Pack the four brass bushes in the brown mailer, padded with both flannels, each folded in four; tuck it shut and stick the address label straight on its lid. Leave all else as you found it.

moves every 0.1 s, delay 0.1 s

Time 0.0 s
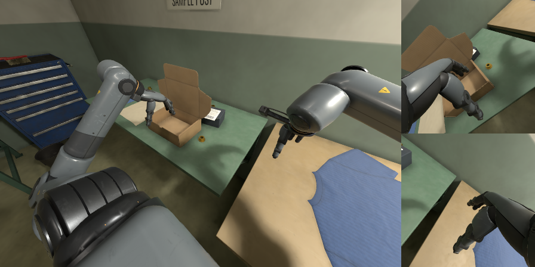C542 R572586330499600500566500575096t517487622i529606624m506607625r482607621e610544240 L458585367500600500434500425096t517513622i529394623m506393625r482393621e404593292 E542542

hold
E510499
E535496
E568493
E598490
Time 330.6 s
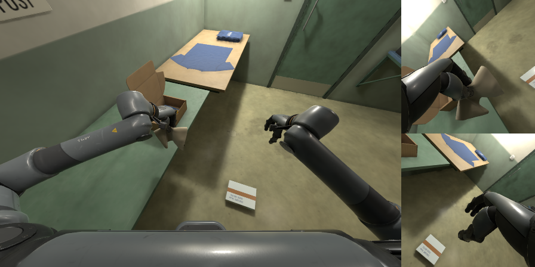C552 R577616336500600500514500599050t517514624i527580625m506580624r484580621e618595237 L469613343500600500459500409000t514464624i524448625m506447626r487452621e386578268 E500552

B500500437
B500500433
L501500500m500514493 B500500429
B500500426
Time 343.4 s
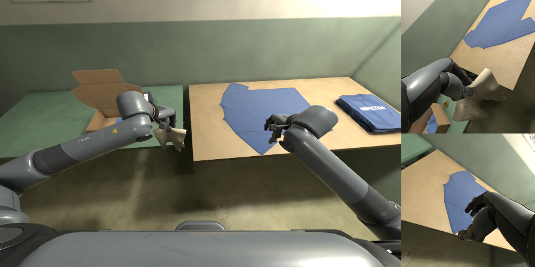C552 R577616336500600500514500599050t517514624i527580625m506580624r484580621e618595237 L469613343500600500459500409000t512463624i524449625m506446626r487453621e386578267 E500552

hold
hold
hold
R500500501
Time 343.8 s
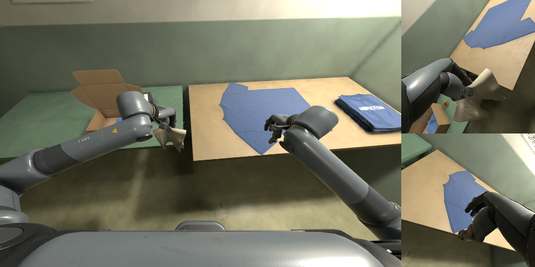C552 R577616336500600500514500599050t517513624i527580625m506580624r484580621e618595238 L469613343500600500459500409000t512463624i524449625m506446626r487453621e386579268 E500552

hold
hold
hold
hold
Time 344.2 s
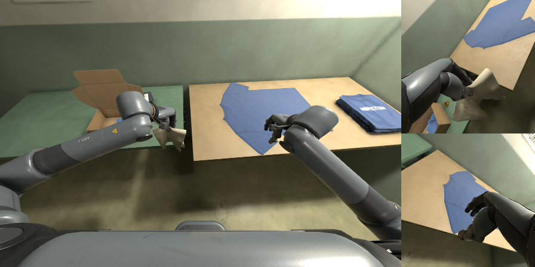C552 R577616336500600500514500599050t517513624i527580625m506580624r484580621e618595238 L469613343500600500459500409000t512463624i524449625m506446626r487453621e386579268 E500552

hold
hold
hold
hold
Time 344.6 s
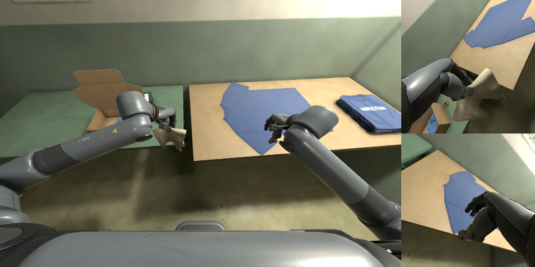C552 R577616336500600500514500599050t517514624i527580625m506580624r484580621e618595238 L469613343500600500459500409000t512463624i524449625m506446626r487453621e386579268 E500552

hold
hold
hold
hold
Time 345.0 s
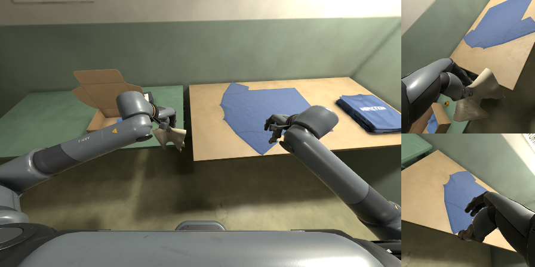C552 R577616336500600500514500599050t517513624i527580625m506580624r484580621e618595238 L469613343500600500459500409000t512463624i524449625m506446626r487453621e386579268 E500552

hold
hold
hold
hold
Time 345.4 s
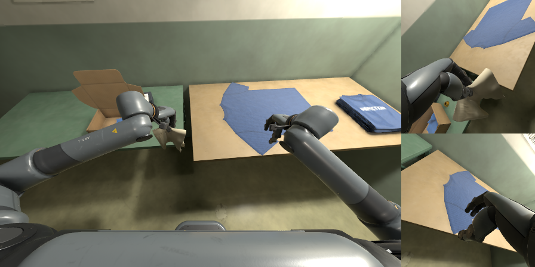C552 R577616336500600500514500599050t517513624i527580625m506580624r484580621e618595238 L469613343500600500459500409000t512463624i524449625m506446626r487453621e386579268 E500552

hold
hold
hold
hold
hold
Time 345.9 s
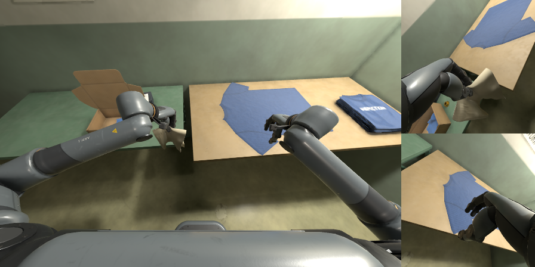C552 R577616336500600500514500599050t517514624i527580625m506580624r484580621e618595238 L469613343500600500459500409000t512463624i524449625m506446626r487453621e386579268 E500552

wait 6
R510504494500497500500t500498500i500502500m500502500r500501500
R522507488500494500500t500497500i500503500m500503500r500503500
R530510483500492500500
R534511480500490500500
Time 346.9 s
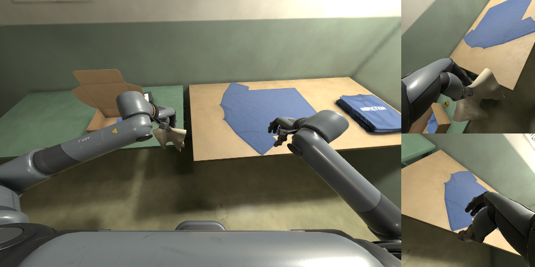C552 R583618333500600500508500600054t517512624i527582625m506582624r484582621e619594231 L469613343500600500459500409000t512463624i524449625m506446626r487453621e386579268 E500552

R537513478500489500500
R539514478500489499500
R538514479500489499500
R536513480500490500500
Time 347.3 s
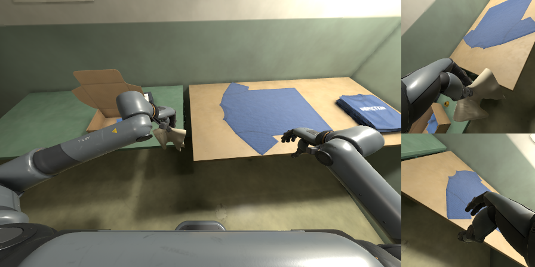C552 R599623324500600500491500600055t517511624i527582625m506583624r484583621e618590214 L469613343500600500459500409000t512463624i524449625m506446626r487453621e386579268 E500552

R531511483500492500500
R525509486500493499500
R514505492
R504501498
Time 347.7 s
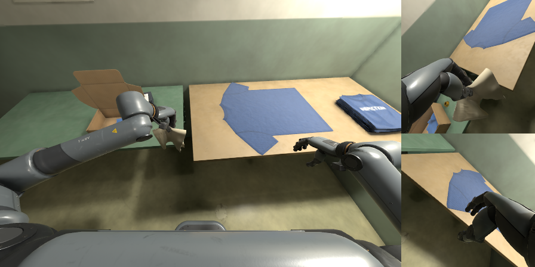C552 R611628317500600501479499598055t517511624i527582625m506583624r484583621e616586204 L469613343500600500459500409000t512463624i524449625m506446626r487453621e386579268 E500552

hold
hold
hold
hold
hold
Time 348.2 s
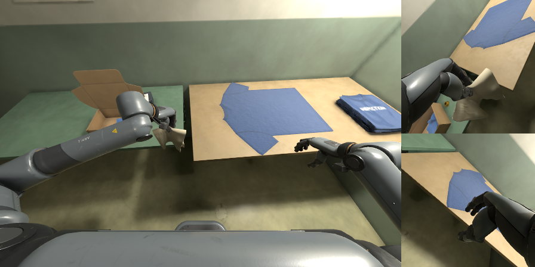C552 R612628316500600500479500598055t517511624i527582625m506583624r484583621e616586204 L469613343500600500459500409000t512463624i524449625m506446626r487453621e386579268 E500552

B501500502
B504500509
B509500521
B514500533
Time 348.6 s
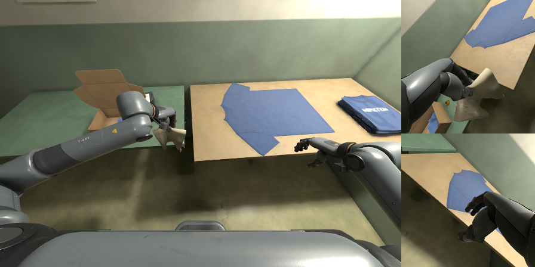C552 R612628317500600501479500598055t517511624i527582625m506583624r484583621e616586203 L469613343500600501459500409000t512463624i524449625m506446626r487453621e386579269 E500552

L498501502 B519501543
R498500503499499500500 B523501552
B527501559
R499500501500500500500 B530502564
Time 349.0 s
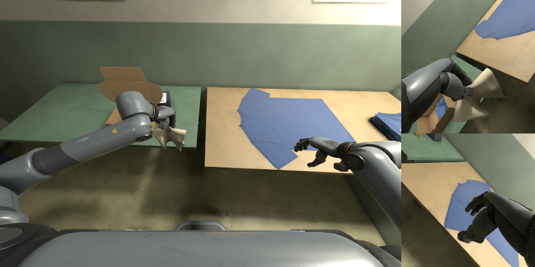C552 R611628317500600500478500598055t517511624i527582625m506583624r484583621e616586200 L469613343500600500459500409000t512463624i524449625m506446626r487452621e387578269 E500552

L499500500 B532502571
B534502575
B534502576
B535503578
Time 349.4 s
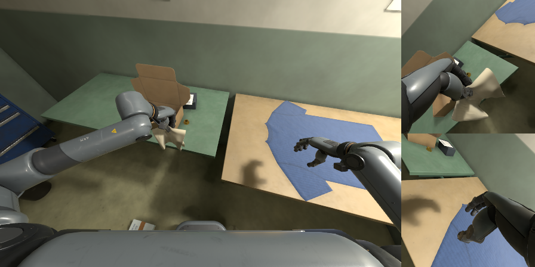C552 R611628317500600500478500598055t517511624i527582625m506583624r484583621e615586199 L468613343500600500459500409000t512463624i524449625m506446626r487452621e387578269 E500552

B534503577
B533502572
B530502566
B528502561
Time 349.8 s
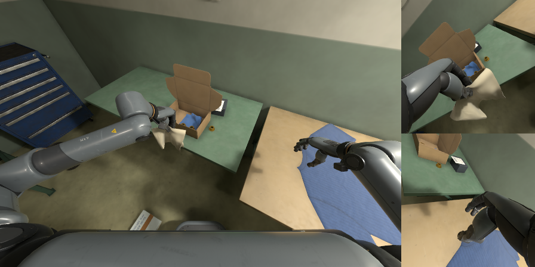C552 R611628317500600500478500598055t517511624i527582625m506583624r484583621e616586200 L469613343500600500459500409000t512463624i524449625m506446626r487452621e387578268 E500552

B524502555
B520501544
B516501534
R501500498 L501499498 B511501525
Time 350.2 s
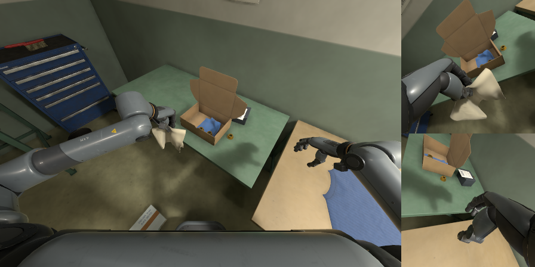C552 R611628317500600500478500598055t517511624i527582625m506583624r484583621e616586202 L469613343500600500459500409000t512463624i524449625m506446626r487452621e387578268 E500552

B506501515
R502499497 L502499499 B504501505
R501499497 B510501501
B522501500
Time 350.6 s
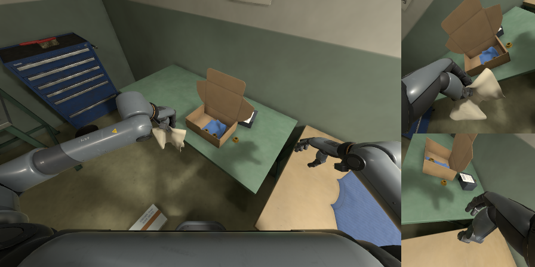C552 R612628317500600500479500598055t517511624i527582625m506583624r484583621e616586204 L469613343500600500459500409000t512463624i524449625m506446626r487452621e386579268 E500552

B535501500
B546500497
B554500496
B559500497
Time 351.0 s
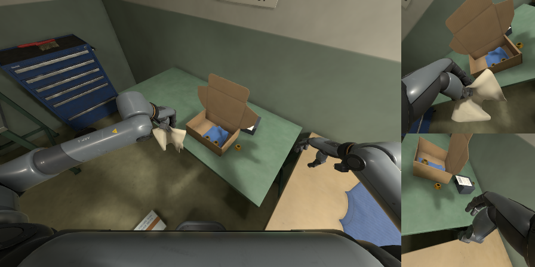C552 R612628316500600500479500598055t517511624i527582625m506583624r484583621e616586201 L469613343500600501459500409000t512463624i524449625m506446626r487452621e386579265 E500552

B563500498
B563500498
B562500498
B557499498
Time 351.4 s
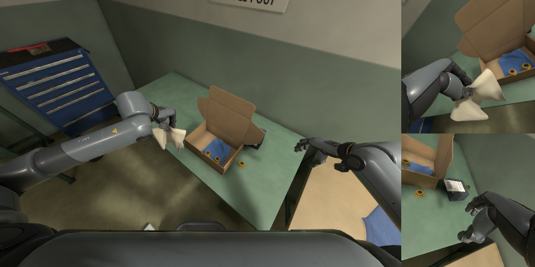C552 R612628316500600500478500598055t517511624i527582625m506583624r484583621e616586201 L469613343500600500459500409000t512463624i524449625m506446626r487452621e386579265 E500552

B549499498
B540499499
B529499500
B517499500
